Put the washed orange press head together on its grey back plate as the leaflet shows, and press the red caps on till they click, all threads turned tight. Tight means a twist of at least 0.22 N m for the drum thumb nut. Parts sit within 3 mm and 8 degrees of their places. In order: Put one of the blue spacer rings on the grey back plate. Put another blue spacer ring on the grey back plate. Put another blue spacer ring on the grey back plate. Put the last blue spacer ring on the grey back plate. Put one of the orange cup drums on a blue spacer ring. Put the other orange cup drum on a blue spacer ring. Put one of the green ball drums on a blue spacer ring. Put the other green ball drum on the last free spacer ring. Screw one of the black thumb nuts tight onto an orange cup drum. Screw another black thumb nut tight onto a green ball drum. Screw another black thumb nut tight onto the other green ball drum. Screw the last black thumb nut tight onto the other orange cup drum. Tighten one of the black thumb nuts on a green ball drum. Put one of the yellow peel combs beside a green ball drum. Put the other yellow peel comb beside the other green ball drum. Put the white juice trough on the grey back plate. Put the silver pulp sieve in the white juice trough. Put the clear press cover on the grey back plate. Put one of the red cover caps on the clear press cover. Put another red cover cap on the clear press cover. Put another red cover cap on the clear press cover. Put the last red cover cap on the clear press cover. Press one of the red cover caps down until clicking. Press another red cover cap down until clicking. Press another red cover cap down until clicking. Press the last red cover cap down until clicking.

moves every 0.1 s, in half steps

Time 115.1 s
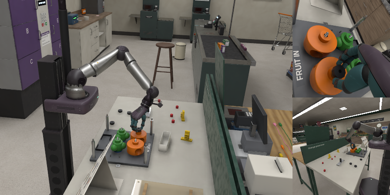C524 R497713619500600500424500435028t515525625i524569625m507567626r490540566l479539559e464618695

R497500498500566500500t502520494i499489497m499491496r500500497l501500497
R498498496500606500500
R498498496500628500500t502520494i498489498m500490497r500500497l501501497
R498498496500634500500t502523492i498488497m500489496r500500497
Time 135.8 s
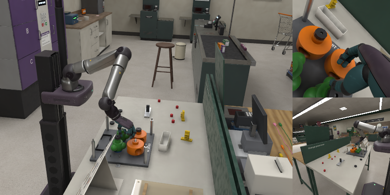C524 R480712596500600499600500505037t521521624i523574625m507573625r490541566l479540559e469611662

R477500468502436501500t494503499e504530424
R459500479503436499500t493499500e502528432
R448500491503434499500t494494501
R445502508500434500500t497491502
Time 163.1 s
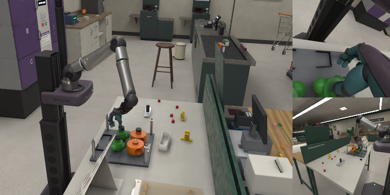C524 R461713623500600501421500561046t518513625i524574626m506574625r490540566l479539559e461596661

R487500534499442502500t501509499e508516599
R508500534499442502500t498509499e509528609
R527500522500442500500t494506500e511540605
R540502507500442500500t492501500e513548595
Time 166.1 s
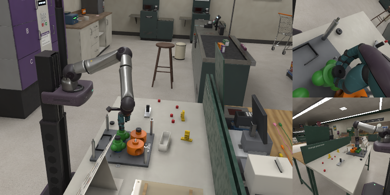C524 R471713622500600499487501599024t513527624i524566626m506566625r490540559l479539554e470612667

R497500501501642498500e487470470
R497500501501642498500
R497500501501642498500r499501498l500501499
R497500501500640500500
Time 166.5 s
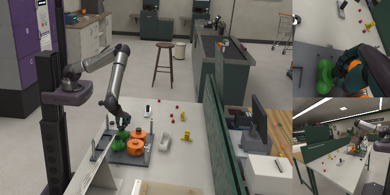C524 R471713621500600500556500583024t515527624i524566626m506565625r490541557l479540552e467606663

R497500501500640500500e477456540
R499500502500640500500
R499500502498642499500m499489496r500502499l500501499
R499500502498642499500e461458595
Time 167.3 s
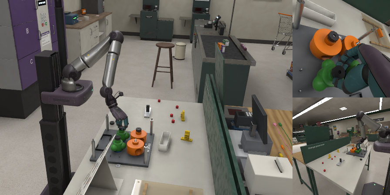C524 R471713621500600501571500430024t515525624i524565626m506564625r490543556l478542551e455592689

R500500500497642501500
R499500502499642502500
R499500502500642500500
R499500502500642500500e515532522
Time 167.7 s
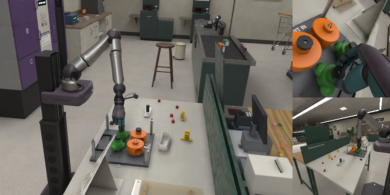C524 R470713621500600500506500400024t514525624i524565625m506564625r490543556l478542551e450592700

R499500502499640502500
R500500500499640502500
R500498500501640503500
R500498500502642501500
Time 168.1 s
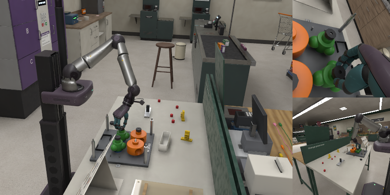C524 R471713622501600499424500435024t512526624i524565626m506565625r490543556l478542551e456600699

R500500500502634501500
R498500499502596501500t508529490
hold
R497498501t512529490m500487495
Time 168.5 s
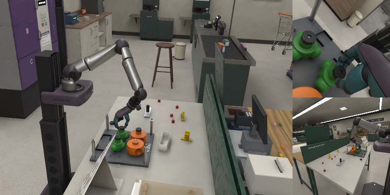C524 R471713622500600500402500482024t509527624i524565626m506566625r490543556l478542551e464606689

hold
hold
hold
R498500499500536500500t513529490i497485495
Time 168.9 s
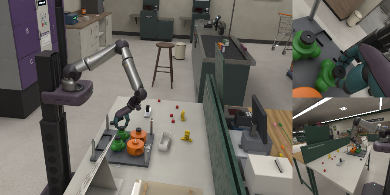C524 R471713622500600500402500482024t510527624i524565626m507566625r490543556l478542551e464606689

R498500499500570500500
R498500499500598500500
R498498499501598498500t514529490i497484495
R497498501503572499500
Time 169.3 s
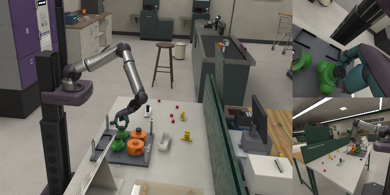C524 R470713621500600499405500533023t513527624i525563625m507568626r490543556l478542551e467608680

Rt514529489m498485494
hold
R501500505500504500500
hold
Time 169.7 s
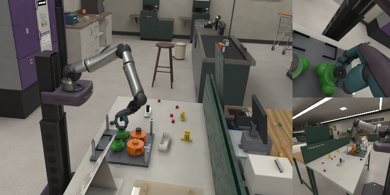C524 R470713621499600500409500542023t513527624i525562625m506568626r490543556l478542551e468609676

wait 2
Rt507515496i498493498m500491497
R499498506501500498500t500499500i500499500m500499500
Rt500498500i500502500m500502500
R500496507t500496500i500504500m499504500
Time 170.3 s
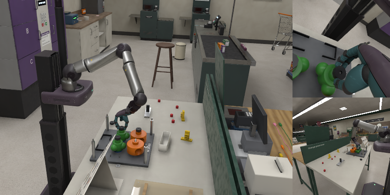C524 R470713621500600500409500542027t512524624i526565626m507570626r490543556l478542551e468609676

R502486513t501492500i499512500m499510500r500499502l500499501
R504478525500494500500t502485500i499519499m500514500r500496504l501497503
R510482552500476500500t502489500i498518498m500509499r500499505l500499504
R514494580500454500500t502494500i499508499r500499503l501499503
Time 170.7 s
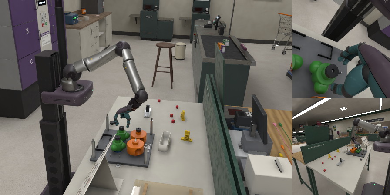C524 R472711627500600500407500536056t514512624i524584625m506582625r490541560l478540554e466606680

R520510606500430500500t501500500i499500500r500501505l501499506
R519520619500416500500i500497501
R506528626500406500500m500499500
R487530627500404500500r500500502
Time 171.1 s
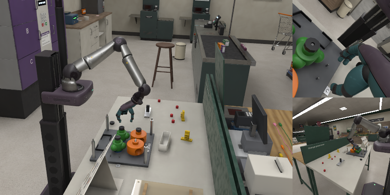C524 R475714647500600500401500487054t515512624i524582625m506582625r490541564l479539559e459604698

R460532618500404500500i500499500
R437532609500404500500r500499501
R416532595500404500500r500499501
R402530582500406500500
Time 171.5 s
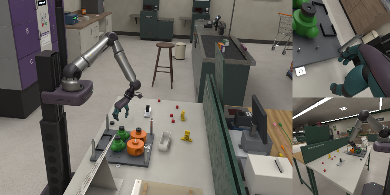C524 R467719664500600500419500441054t515512624i524581625m506581625r490541566l479539559e443600718

R400530570500416500500
R409532558500430500500
R432538542500454500500
R456540525
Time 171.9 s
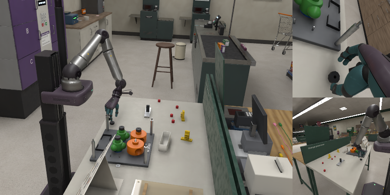C524 R451726676500600500453500411054t515512624i524581625m506581625r490540566l479539559e427598730

R478530510502492501500
R492516502
hold
hold
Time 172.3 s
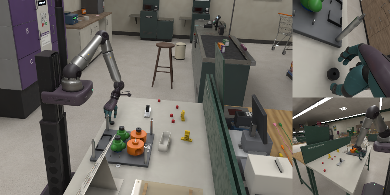C524 R449729677500600500455500411054t515512624i524581625m506581625r490540566l479539559e426601732

hold
R498514499t500505500i500495500m500495500
R498528499
R498536499t500505500i500495500m500495500
R498532499t500504500i500495500m500496500
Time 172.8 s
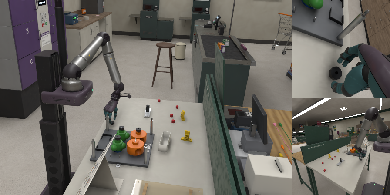C524 R449733677499600500455500411044t515517624i524577625m506576625r490540566l479539559e428604733

R498522499t500504500i500495500m500496500
R498512499t500504500i500495500m500496500
Rt500504500i500495500m500496500
Rt500504500i500495500m500496500
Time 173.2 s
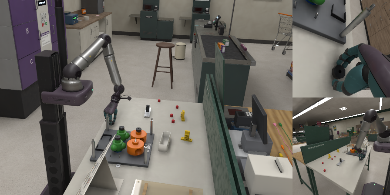C524 R449736677500600500455500411034t515521624i524570625m506571625r490540566l479539559e430607734

Rt500504500i500495500m500496500
Rt500504500i500495500m500496500
Rt500499500i500499500m500496500
Rm500496500
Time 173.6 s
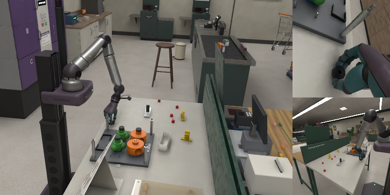C524 R449736677500600500455500411028t515523625i524567626m506567625r490540566l479539559e430607734

Rt500502500i500498500m501500500
Rt500511498i499495499m500498499r500500499l500500499
R499492497t501515497i499493498m500497498r500500497l501500497
R499476497t501515497i499493498m500495498
